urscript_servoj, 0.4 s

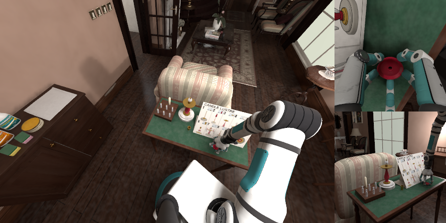R joints -17 54 114 0 12 -149, 473 125 776, 0 0 -100, -97 26 0, 55, tips 0 -35 147, 34 -11 147, 20 28 147, -21 29 147, -34 -11 147. Torso joints 771. Base. Camera -6 237 1705, 40 38 -83, 69 -73 0
servoj([-0.2920, 0.9366, 1.9974, 0.0082, 0.2020, -2.5973])
rq_move(167)
set_thumb([0.000, -0.035, 0.147])
set_index([0.034, -0.011, 0.147])
set_middle([0.020, 0.028, 0.147])
set_ring([-0.021, 0.029, 0.147])
set_little([-0.034, -0.011, 0.147])
set_torso([0.771])
set_base([0.000, 0.000, 0.0000])

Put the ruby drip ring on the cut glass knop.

servoj([-0.2966, 0.9028, 2.0123, 0.0081, 0.2205, -2.5926])
rq_move(196)
set_thumb([0.000, -0.019, 0.141])
set_index([0.014, -0.005, 0.139])
set_middle([0.008, 0.012, 0.138])
set_ring([-0.008, 0.012, 0.138])
set_little([-0.015, -0.005, 0.139])
set_base([0.000, 0.000, -0.0001])
